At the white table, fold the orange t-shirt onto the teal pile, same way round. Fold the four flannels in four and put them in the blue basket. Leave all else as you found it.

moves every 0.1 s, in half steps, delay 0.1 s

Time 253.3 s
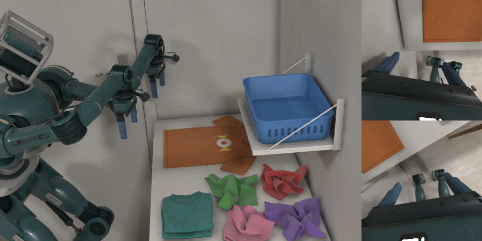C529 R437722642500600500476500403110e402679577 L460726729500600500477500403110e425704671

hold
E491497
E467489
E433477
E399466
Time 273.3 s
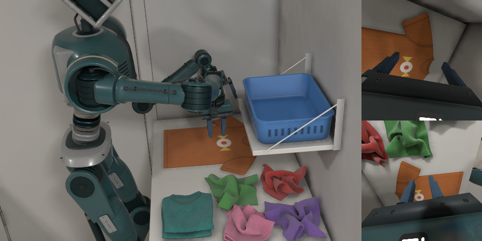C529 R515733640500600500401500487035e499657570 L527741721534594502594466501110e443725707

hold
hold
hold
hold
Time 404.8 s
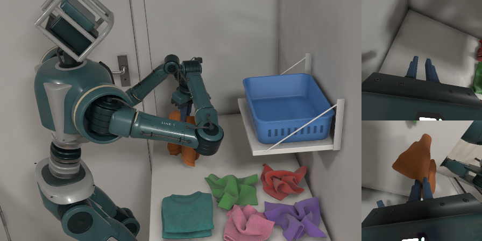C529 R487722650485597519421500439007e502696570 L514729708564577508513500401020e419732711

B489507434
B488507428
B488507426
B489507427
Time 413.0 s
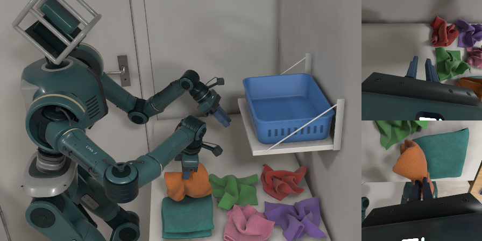C529 R485739581482594528502529404006e445688511 L527729654562577482472500404020e441732696

R502530461512500500500
R500530462512500500500
R500530462510500500500
R502530461510500500500
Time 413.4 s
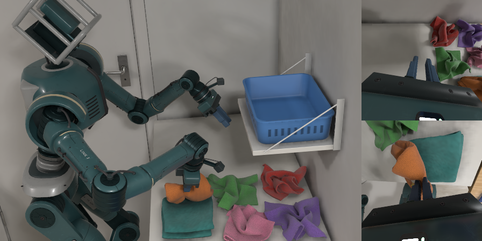C529 R485745572482592536502537407006e438690506 L527729654562577482472500404020e441732696

R502530461510500500500
R500530462510500500500
R500530462510500500500
R502532461510500500500
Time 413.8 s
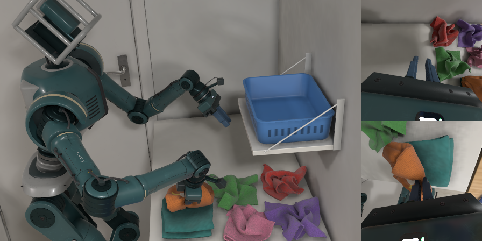C529 R485751566482589542502543410006e432691503 L527729654562577482472500404020e441732696

R502532461510500500500
R500532464508500499500
R501526469508500499500
R500518478
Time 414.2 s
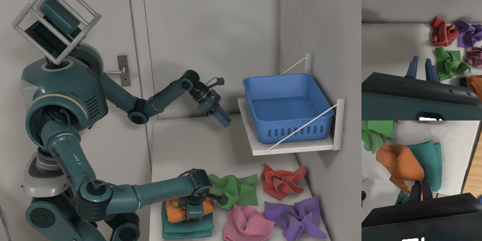C529 R485757558482586548502549413006e429692502 L527729654562577482472500404020e441732696

R500510488
R499504496500500500500
hold
hold
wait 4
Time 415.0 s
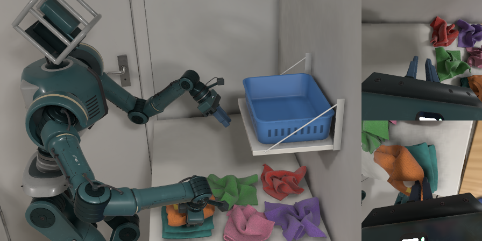C529 R485758557482586548502549413006e428693501 L527729654562577482472500404020e441732696

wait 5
R497508496502500500518
R497514494
R497512494500500502500
hold
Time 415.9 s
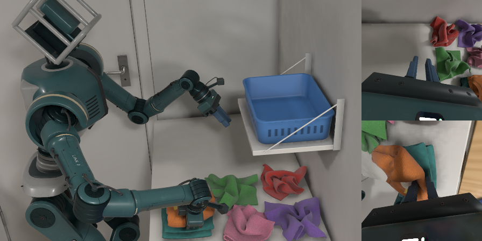C529 R485760556482585549502550413024e428693501 L527729654562577482472500404020e441732696

hold
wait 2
R501492494
R502482486500500498500
R502470477
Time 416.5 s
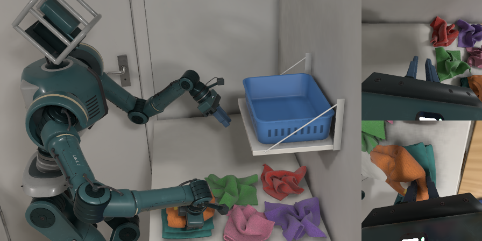C529 R485758554482585549502550413024e428692501 L527729654562577482472500404020e441732696

R504462475498500498500
R505458479491502497500
R503462491485504494500e494472491
R503468504478508491500
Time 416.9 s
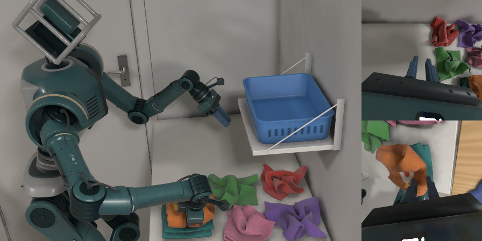C529 R486751551484588545502546411024e426688499 L527729654562577482472500404020e441732696

R502474514474510490500
R502478526472510490500
R502480534472510488500
R501484542476510490500
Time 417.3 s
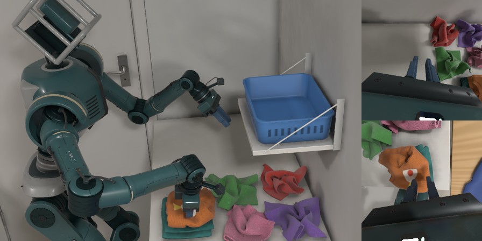C529 R486745555494596527498527404024e427685499 L527729654562577482472500404020e441732696

R501488544478510491500
R502492538483508493500
R501496528489504496500
R500498514495502497500
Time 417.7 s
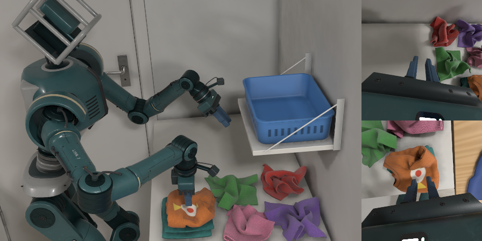C529 R487744563501599514494514401024e433686502 L527729654562577482472500404020e441732696

hold
R500500500500500500500
hold
L498500500500502500540
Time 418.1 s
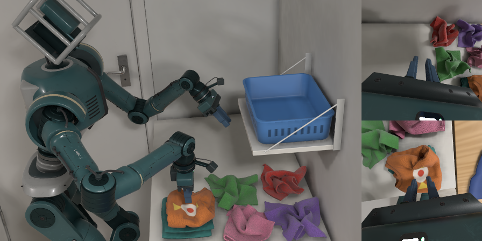C529 R487743564501599514494514401024e433686502 L527729654562577482472500404020e441732696

L489506496500506502540
L478512491503512504540
L465520487503522506540
L455524483505530507540
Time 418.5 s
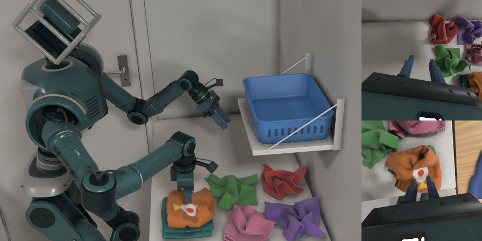C529 R487743564501599514494514401024e433686502 L524731653559578479466501406048e439733698

L450528482506532509540
L450530480506532509540
L450532480504532510539
L450532480504532510500
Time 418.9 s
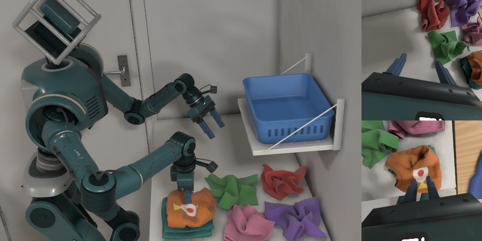C529 R487743564501599514494514401024e433686502 L514737649549582470446502416084e435735701

L452532478506532509500
L452534478505532507500
L452534478505532507500
L454534479505532505500
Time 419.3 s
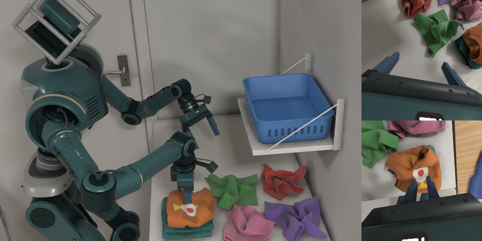C529 R487743564501599514494514401024e433686502 L504744645536586463428501431110e432736703

L456534477505532503500
L453536475505534503500
L455538473505534503500
L457538473503532504500
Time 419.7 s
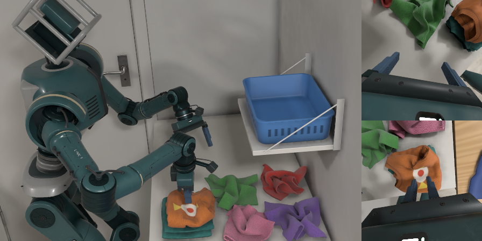C529 R487743564501599514494514401024e433686502 L494751640524588459413501450110e429738705

L457538473503532504500
L457540473504532501500
L457540473504534501500
L459540472505532503500
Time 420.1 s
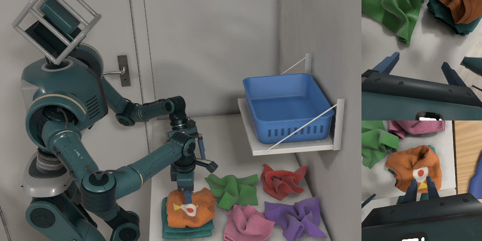C529 R487743564501599514494514401024e433686502 L485760634513590457404501472110e427739705

L468532477502526502500
L477524482502518502500
L487514492502510502500
L495504497500504500500
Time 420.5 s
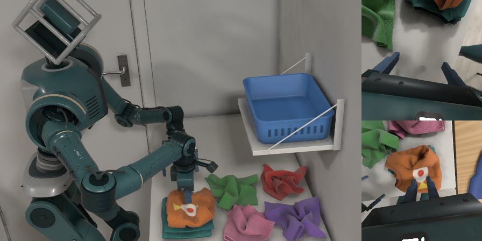C529 R487743564501599514494514401024e433686502 L479766629505591458401500488110e427739704

hold
hold
L501496496494500499500
L503492491486500498500
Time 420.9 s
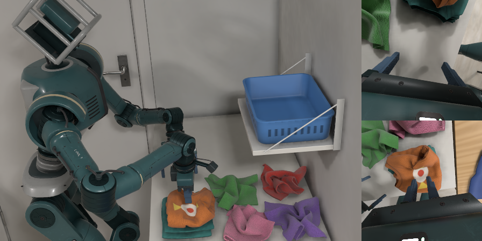C529 R487743564501599514494514401024e433686502 L479766629505590456401500489110e426739704

L506486485477500498500
L507482481471500499500
L509478478469498497500
L507478479467498497500
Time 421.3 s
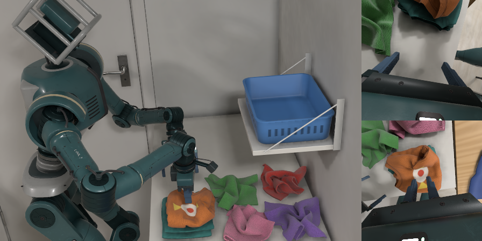C529 R487743564501599514494514401024e433686502 L480762625506580441401500489110e423741705

L507478479467500495500e473514494
L507480481469500497500
L505482483475500498500
R500500500 L504486489481500497500
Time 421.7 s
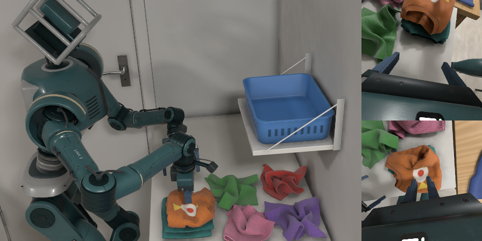C529 R487743564501599514494514401024e433686502 L482758621508566425401500489110e418743704

L501494494489500498500
hold
hold
hold
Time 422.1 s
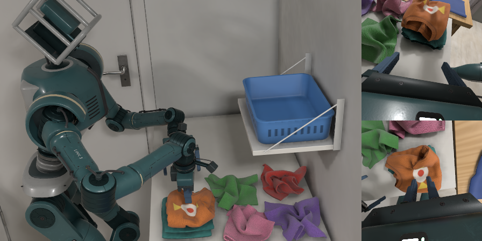C529 R487743564501599514494514401024e433686502 L482757620509562422401500489110e417743704

R500500500500506502540
R500498500498514502540
R500496500499522504540
R500494500499528504537
R502494500499534504500
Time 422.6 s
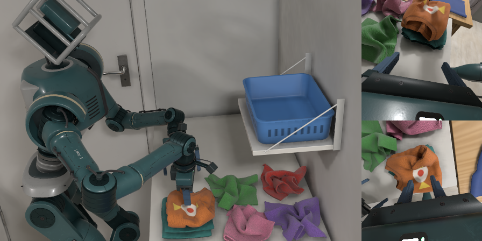C529 R486743564501599513482513402052e434686503 L482757620509562422401500489110e417743704

R502494500499534504500
R500496500501532504500
R500498498501532504500
R500500498499534504500
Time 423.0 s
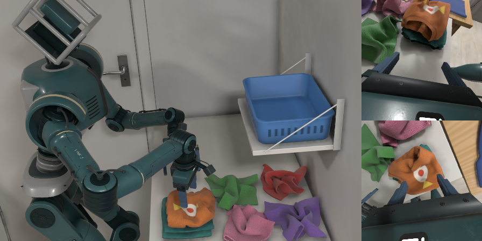C529 R487742563501599512456512411075e434686503 L482757620509562422401500489110e417743704

R500498500499534506500
R500498500499532506500
R500500500499532504500
R502500500499532504500
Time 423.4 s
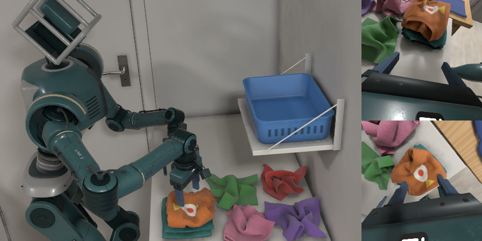C529 R487742563500599511436509424075e435687503 L482757620509562422401500489110e417743704

R500500500499532504500
R500500500499532504500
R500500500499534504500
R500502500501534504500
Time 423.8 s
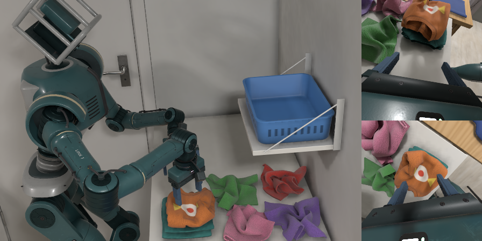C529 R487742563499599510421506439075e435687504 L482757620509562422401500489110e417743704

R500504500501532504500
R500506500498532502500
R502506500498532502500
R500508500499534504500e502494500
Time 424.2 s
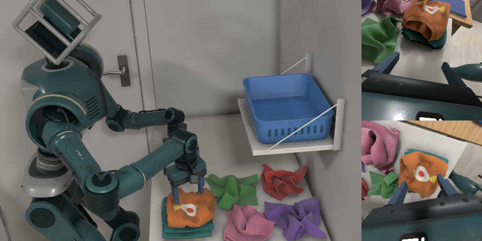C529 R487743563500600510408503462075e435688504 L482757620509562422401500489110e417743704

R500510500501534504500e502496502
R500512500498532502500
R502514500498530502500
R502510500500526502500
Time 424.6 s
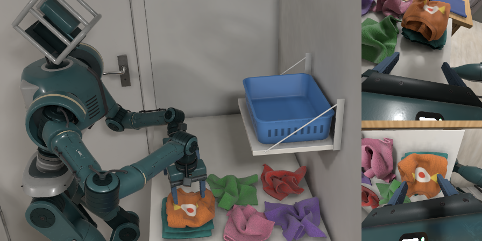C529 R487745563500600509402501482075e436688504 L482757620509562422401500489110e417743704

R500508500500520502500
hold
hold
R500500500500500500500
